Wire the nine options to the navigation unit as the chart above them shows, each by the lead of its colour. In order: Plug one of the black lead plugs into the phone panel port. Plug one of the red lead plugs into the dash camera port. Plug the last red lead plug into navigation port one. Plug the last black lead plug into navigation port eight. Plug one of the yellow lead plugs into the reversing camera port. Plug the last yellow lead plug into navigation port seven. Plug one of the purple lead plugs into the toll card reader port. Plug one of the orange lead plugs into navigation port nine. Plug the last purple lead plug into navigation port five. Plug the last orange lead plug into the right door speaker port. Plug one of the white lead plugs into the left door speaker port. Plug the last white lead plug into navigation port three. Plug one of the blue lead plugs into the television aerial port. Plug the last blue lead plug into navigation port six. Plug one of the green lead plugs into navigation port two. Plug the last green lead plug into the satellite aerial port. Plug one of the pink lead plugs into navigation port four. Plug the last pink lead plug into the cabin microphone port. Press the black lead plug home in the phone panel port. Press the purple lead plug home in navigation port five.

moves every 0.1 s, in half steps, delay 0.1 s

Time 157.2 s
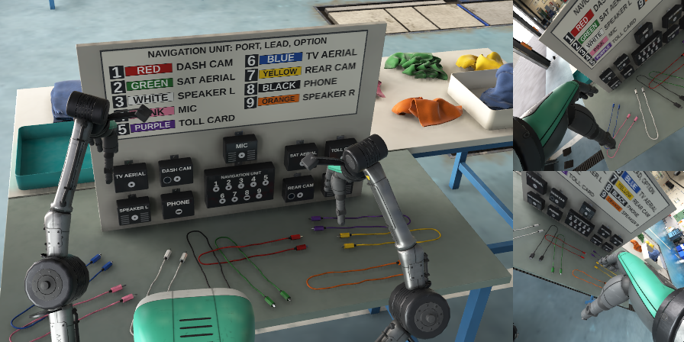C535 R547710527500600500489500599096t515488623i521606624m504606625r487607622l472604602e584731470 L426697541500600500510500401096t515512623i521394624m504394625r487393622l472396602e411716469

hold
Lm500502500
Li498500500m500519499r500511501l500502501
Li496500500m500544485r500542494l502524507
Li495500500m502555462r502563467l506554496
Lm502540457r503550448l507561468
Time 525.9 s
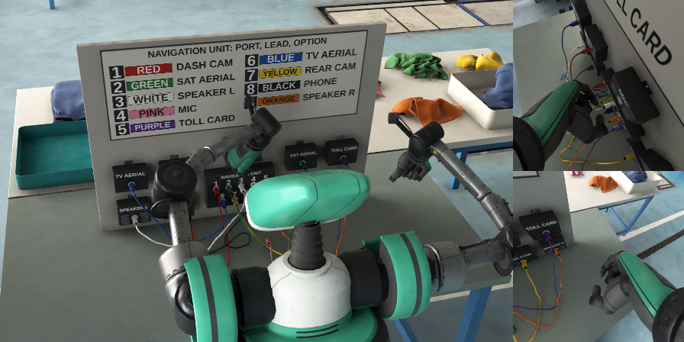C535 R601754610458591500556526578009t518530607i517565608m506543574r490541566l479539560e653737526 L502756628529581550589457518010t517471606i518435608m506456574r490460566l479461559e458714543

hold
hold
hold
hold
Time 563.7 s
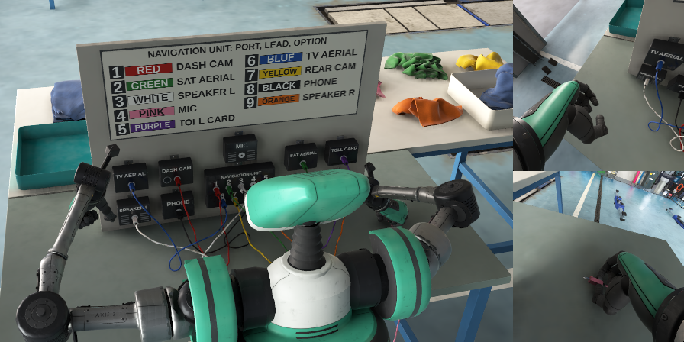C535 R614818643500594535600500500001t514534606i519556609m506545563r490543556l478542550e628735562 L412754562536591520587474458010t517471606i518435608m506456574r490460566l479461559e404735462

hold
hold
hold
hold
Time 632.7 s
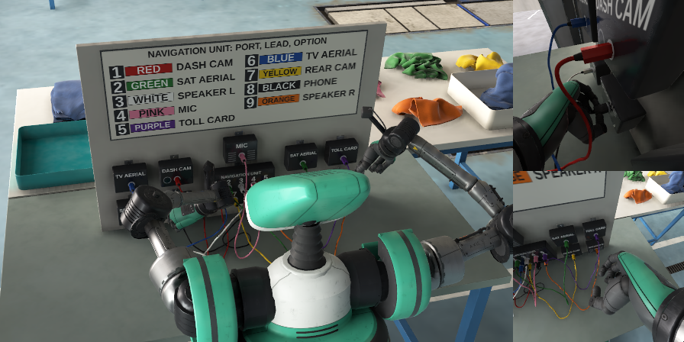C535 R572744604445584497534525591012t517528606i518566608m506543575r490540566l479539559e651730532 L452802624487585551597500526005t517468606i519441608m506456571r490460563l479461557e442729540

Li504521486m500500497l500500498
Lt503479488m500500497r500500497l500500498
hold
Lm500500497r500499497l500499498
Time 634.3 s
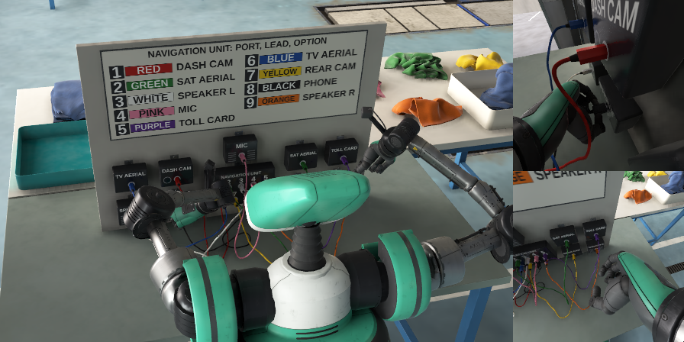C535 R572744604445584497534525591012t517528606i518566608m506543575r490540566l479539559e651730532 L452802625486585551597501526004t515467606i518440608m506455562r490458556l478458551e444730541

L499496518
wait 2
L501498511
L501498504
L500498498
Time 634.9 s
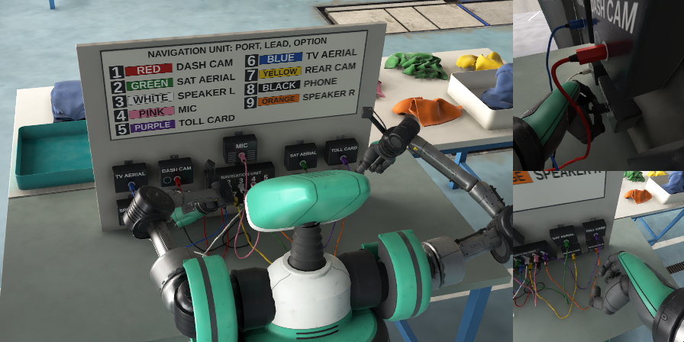C535 R572744604445584497534525591012t517528606i518566608m506543575r490540566l479539559e651730532 L452802625486585551597500526004t515466606i518440608m506455562r490458556l478458551e444730541

L501500494r500499500
L501500494t503486493i503515491m500501503r500500502l500501501
Lt502496497i501503496m500502507r500502506l501501503
Lt501504501i499495499m500500508r500502505l501503506
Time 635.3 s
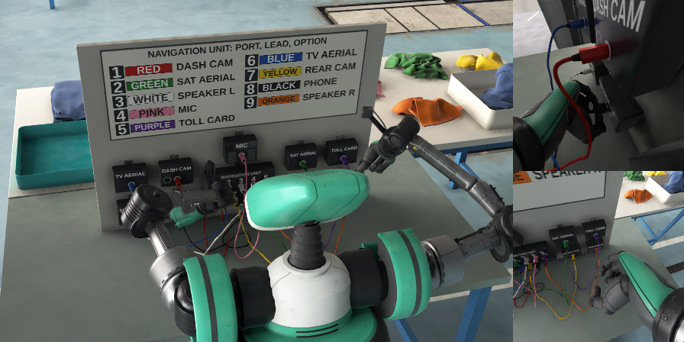C535 R573744604445584497534526591012t517528606i518566608m506543575r490540566l479539559e651730532 L452802625486585551597501525004t516467606i518440609m506456564r490458557l478459551e443729540

Lt501506501i499494499m500499507r500502507l501502507
Lt501507502i499494500m500500506
Lt500503500m500500503r500500504
Lt500500499i500499500m499500504l500500501
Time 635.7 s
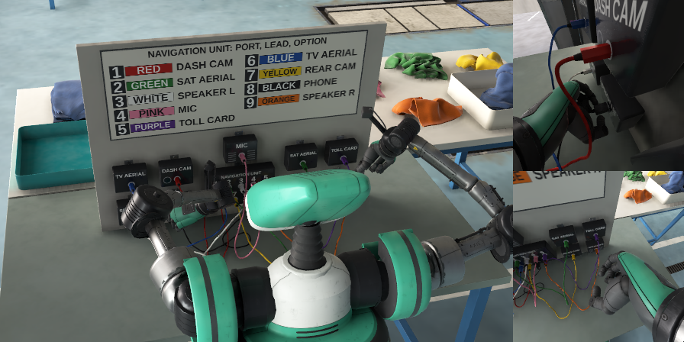C535 R573744604445584497534526591012t517528606i518566608m506543575r490540566l479539559e651730532 L452802624486585551597501525013t518473608i517433608m507456573r490460565l479461559e443729540

L501500496i500501500
L505496479
L509494463m500500502
L505496470
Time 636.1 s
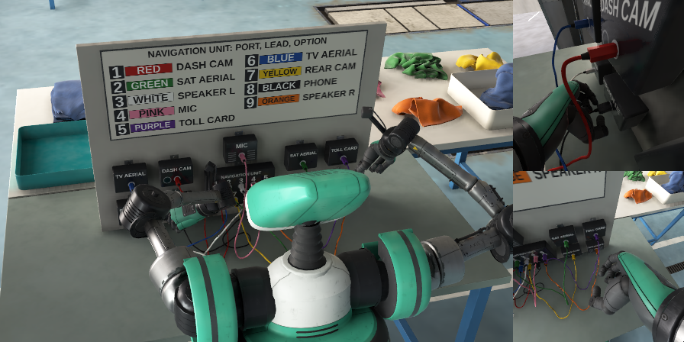C535 R572744604445584497534526591012t517528606i518566608m506543575r490540566l479539559e651730532 L453802621486585551597501525013t517473606i517433608m506456575r490460566l479461559e442728540

Lm500500499
hold
hold
hold
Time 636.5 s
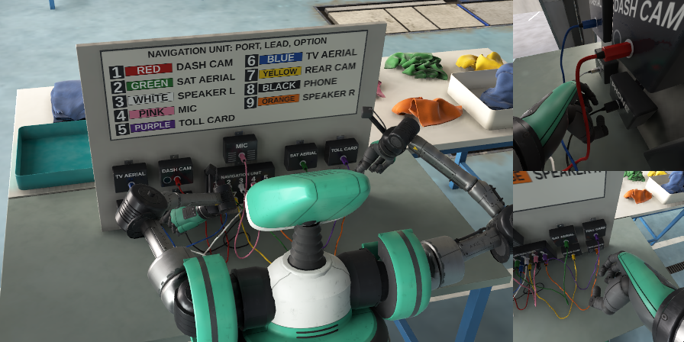C535 R572744604445584497534526591012t517528606i518566608m506543575r490540566l479539559e651730532 L453801619486585551597501525012t517472606i517433608m506457575r490460566l479461559e440727538

R495512505498512501500i500499500 L497484487
R489526510496526501500t500503499i500497499m500500498r500500499l500500499 L488470472
R476540513494538500500t500501500i500499500m500500499r500501500l500499500 L468470465
R460548511491544502500 L451474465500498498500
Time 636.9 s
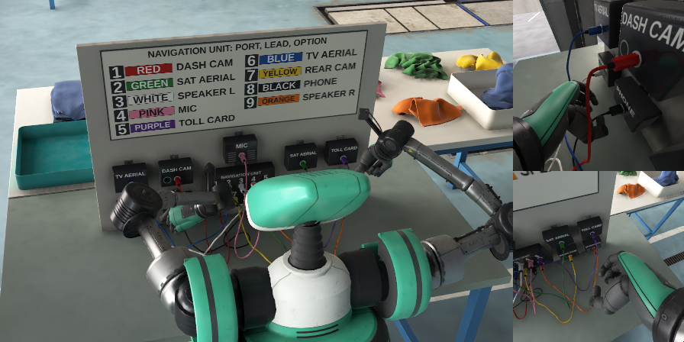C535 R571748606445583502544528585010t517529606i518564608m506543574r490540565l478539559e650730533 L452797615486585551597501525012t517472606i517433608m506457575r490460566l479461559e437725536

R430548499491544502500m500500501r500500501 L455458464
R403542484493540502500e443446572 L469432461
R389536472495534503500 L483408454498502500500
R389530474495532503500 L489394448499506498500
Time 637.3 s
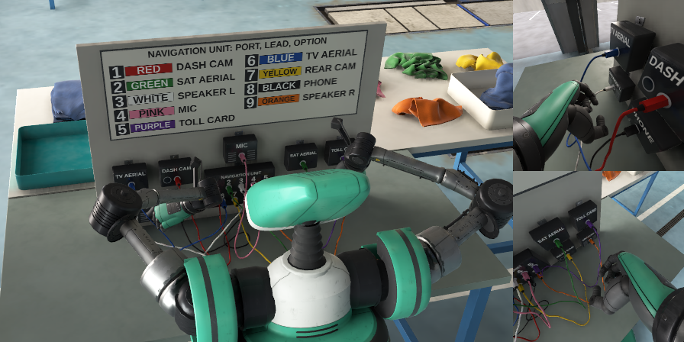C535 R555757605446583513567533566010t517529606i518565608m506543574r490540566l478539560e642723544 L443787607487585551597500526012t517472606i517434608m506457575r490460566l479461559e428719527

R389536488495534505500 L481394437496514491500e450454413
R395542515495538505500 L469402428493524486500
R415550549494540507500 L452418420490534481500
R438552575494540507500 L441430415486542480500
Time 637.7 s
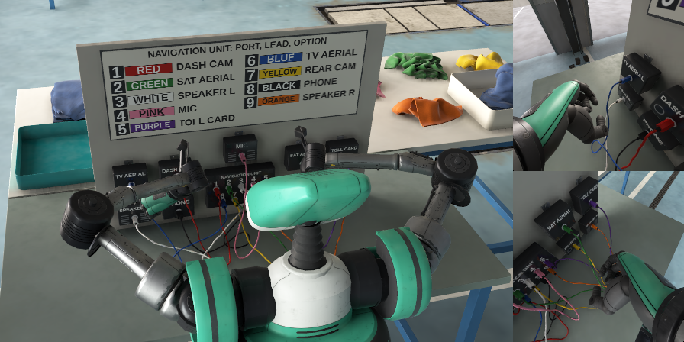C535 R533766605449583523581537546010t517529606i518565608m506543574r490540566l478538560e621713561 L439765593499587550599494513012t517472606i517434608m506457575r490460566l479461559e417711509

R459548580494534507500 L428448411484548482500
R469540573497526505500e438514526 L421464414483550485500
R477536558499516504500 L416478417485550488500
R478532546501508502500 L420484424486548490500
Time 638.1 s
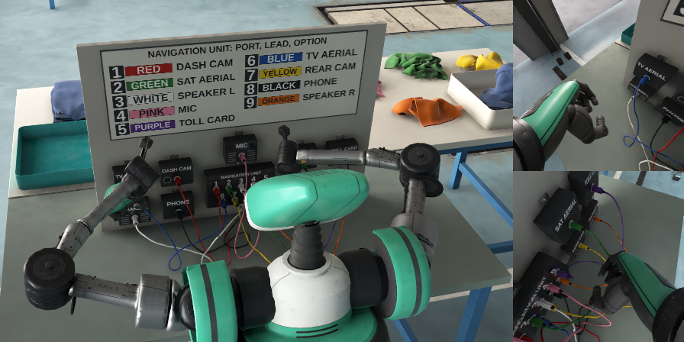C535 R523776621452582531587542525010t517529606i518565608m506543574r490540566l478538560e604716571 L424755575525590536596481480012t517472606i517434608m506457575r490460566l479461559e405722477

R480534538 L433492438487538495500
R479532536 L453494457490528498500
R480530532 L476496480494516499500
R481528526
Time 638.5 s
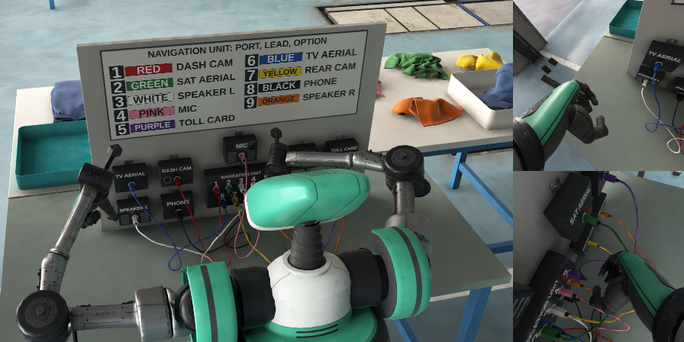C535 R519783629452582532588542523010t517529606i518565608m506543574r490540566l478538560e595720573 L412754562537591521587475458012t517472606i517434608m506457575r490460566l479461559e404735463

R488516515
hold
L500498498
hold
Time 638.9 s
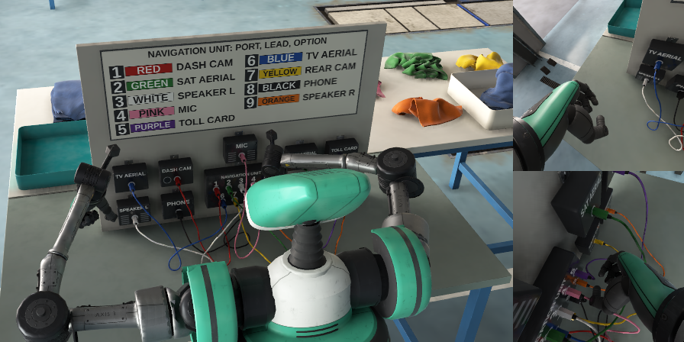C535 R516786632452582533588542523010t517529606i518565608m506543574r490540566l478538560e591722574 L412754562537591520587474458012t517472606i517434608m506457575r490460566l479461559e404735462

R502500500500502500500
hold
R498500508496498499500
R495502521492496498500
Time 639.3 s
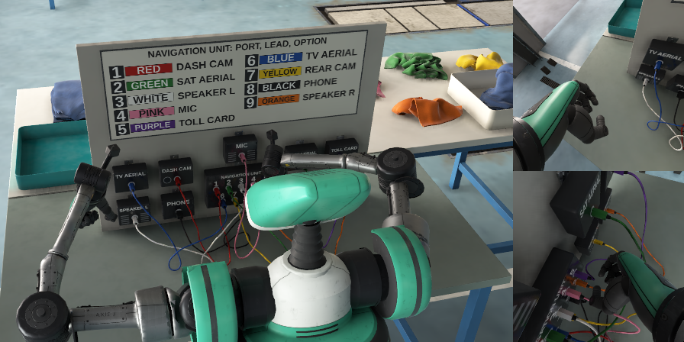C535 R517786632453582533588542523010t517529606i518565608m506543574r490540566l478538560e591722574 L412754562537591520587474458012t517472606i517434608m506457575r490460566l479461559e404735462

R492502531488494499500
R489504534486494499500
R491502527490496498500
hold
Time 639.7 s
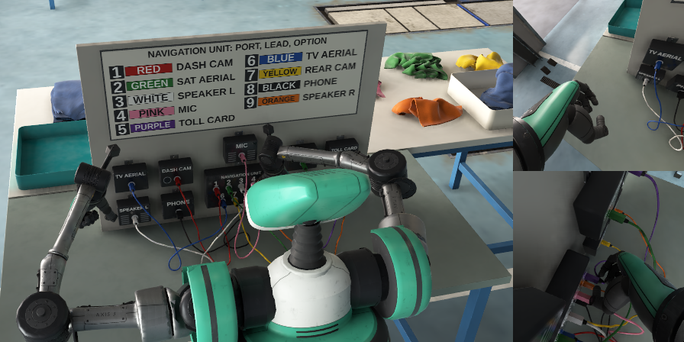C535 R515787638453585524588543523010t517529606i518565608m506543574r490540566l478538560e586724575 L412753562537591520587474458012t517472606i517434608m506457575r490460566l479461559e404735462

hold
R502498500
Rt500505500i500495500
R500500500
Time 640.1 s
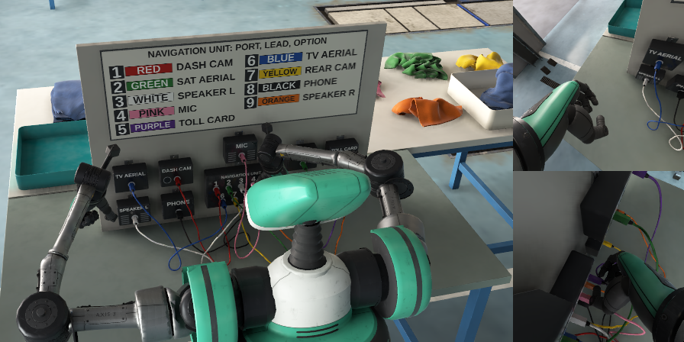C535 R515787639453585523588542523010t517529606i518565608m506543574r490540566l478538560e584725575 L412753562537591520587474458012t517472606i517434608m506457575r490460566l479461559e404735462

Ri500495500
Rt500497500i501494500
Rt500497500i501494500
Rt501501499i501496498
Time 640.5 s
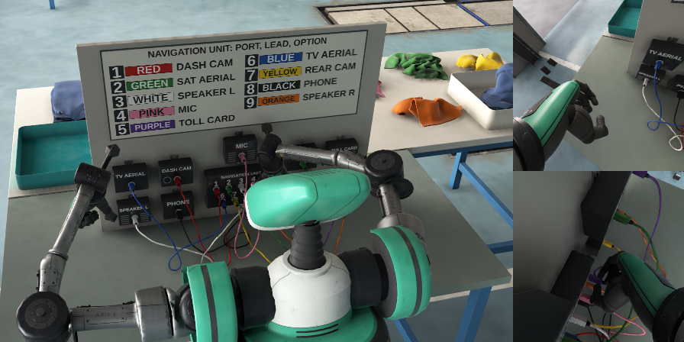C535 R515787639453585523588542523005t517531607i518559609m506543574r490540566l478538560e584725575 L412754562537591520587474458012t517472606i517434608m506457575r490460566l479461559e404735462

Rt501512495i502489493m500500498r500500498l501501498
Rt502520490i503483488m500500497r500500497
Rt502521488i504481487m500500497l501501497
Rm500500497r500500497
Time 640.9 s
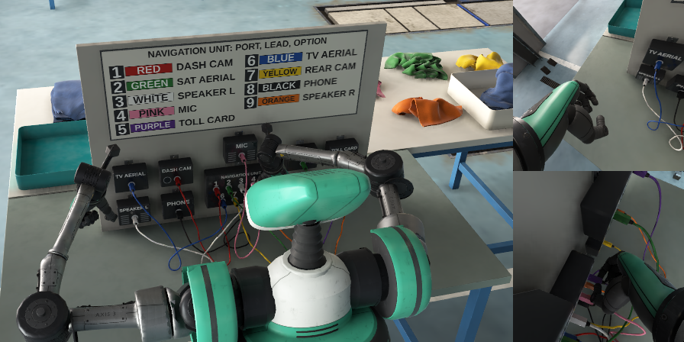C535 R514788639453585523588542523000t518534605i519556607m506543572r490540564l479539558e584725575 L412754562537591520587474458012t517472606i517434608m506457575r490460566l479461559e404735462

Rt502515492i503485491m500500497r500500497l500500498
Rt501511495i502489494m500500497r500500497l500500498
Rt501508497i502491496m500500497r500500497l500500498
Rm500500497r500500497l500501498
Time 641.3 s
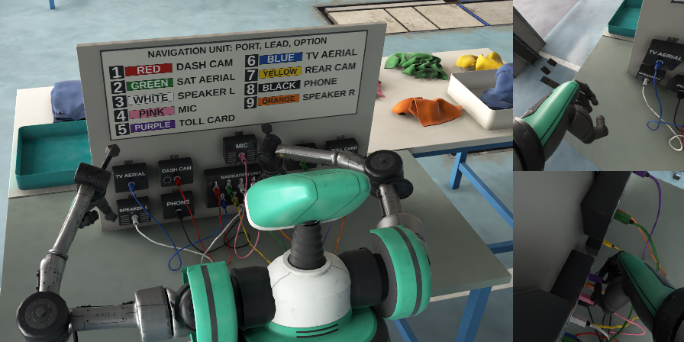C535 R514787639453585523588542523000t518535605i519556608m506544568r490540561l479540555e584725575 L412753562537591520587474458012t517472606i517434608m506457575r490460566l479461559e404735462

Rt501509496i502490495m500500497l500501498
R501496502t501511495i501489493m500500497r500501498l500501498
Rt501513494i501487492l500501498
Rt501515493i502485491m500501498r499501498
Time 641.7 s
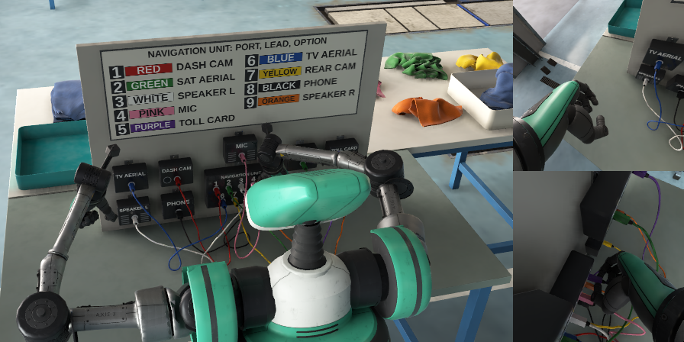C535 R515787639453585523588542523000t517535606i518556608m506544565r491541558l479541552e584725575 L412753562537591520587474458012t517472606i517434608m506457575r490460566l479461559e404735462

Rt502516491i503483489r499501499l500501499
Rt503518490i503481488
Rt503519488i503480486r500502499
R499496504
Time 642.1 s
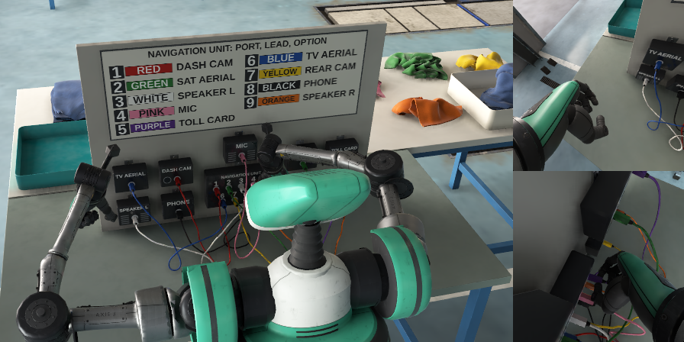C535 R515787639453585523588542522000t517536605i519556608m506545563r490542557l478542551e584725575 L412753562537591520587474458012t517472606i517434608m506457575r490460566l479461559e404735462

R497496505t503520488
R496494507t503519489
R496494509
R496492509
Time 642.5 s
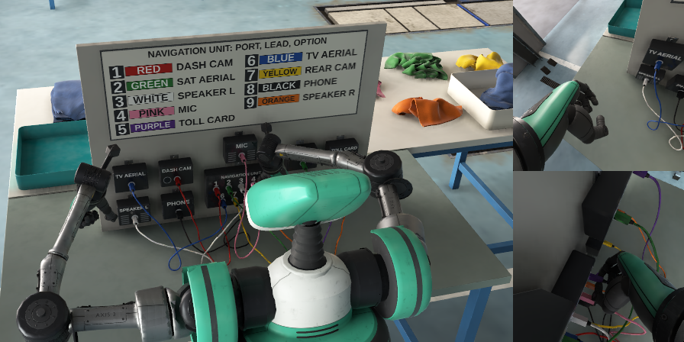C535 R514787639453585523588542522000t517537605i519556608m506545563r490543556l478542551e583725575 L412753562537591520587474458012t517472606i517434608m506457575r490460566l479461559e404735462

R496492509
R495492511
R497492512
R497490514
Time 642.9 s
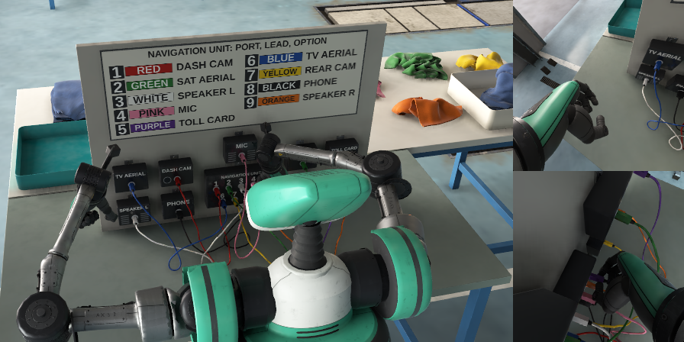C535 R514787639453585523588542522000t516538604i519557609m506545563r490543556l478542551e583725575 L412753562537591520587474458012t517472606i517434608m506457575r490460566l479461559e404735462

hold
hold
hold
hold
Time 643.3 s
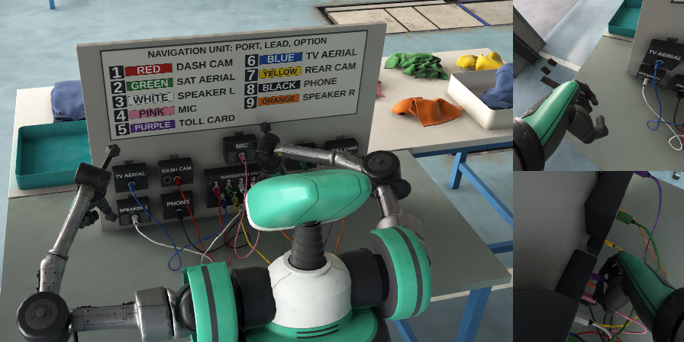C535 R514787640453585523588542522000t516539603i518557609m506545563r490543556l478542551e582725575 L412753562537591520587474458012t517472606i517434608m506457575r490460566l479461559e404735462

R500492508
R501494504i505479484
R502496499
R503496495t504516491i505479485
Rt503511495i504486490m500500502r500499502l500499501
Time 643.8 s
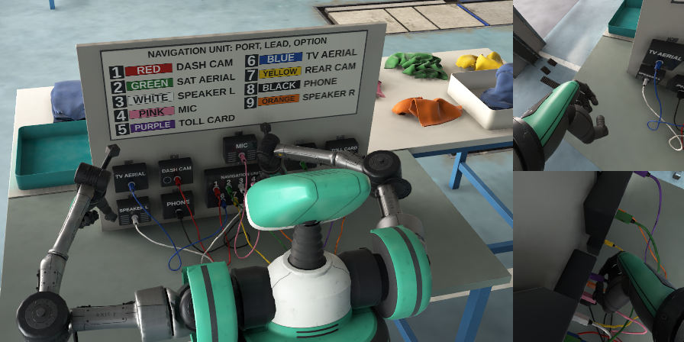C535 R514787639453585523588542522000t517539603i518556609m506545563r490543556l478542551e583725575 L412753562537591520587474458012t517472606i517434608m506457575r490460566l479461559e404735462

Rt501500502i501498496m500499507r500499504l501499503
Rt500492503i499507499m500499509r500497507l501498507
Rt500490503i499508498m500500506r500498508l501498506
R502498499t500490503i499507499m500500504r500499505
